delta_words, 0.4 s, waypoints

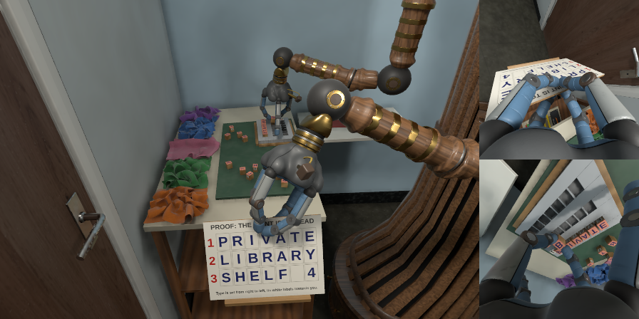R 108 615 1263, -14 98 16, -99 -14 -2, 19, tips 0 -18 179, 137 0 165, 0 20 179, -138 0 165. L 11 456 433, -50 76 -41, -61 -65 -46, 4, tips 0 12 176, 11 0 175, 0 -12 176, -11 -1 176. Base. Camera 1484, -5 55 83, 100 8 0

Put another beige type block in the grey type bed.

R right 1 down 15 cw 1 tipright 1 close 15t500502499i500500500m500497499r497500497 L up 1 tipaway 0 close 4t495479485i465481469m517538466r534515471 B500500500
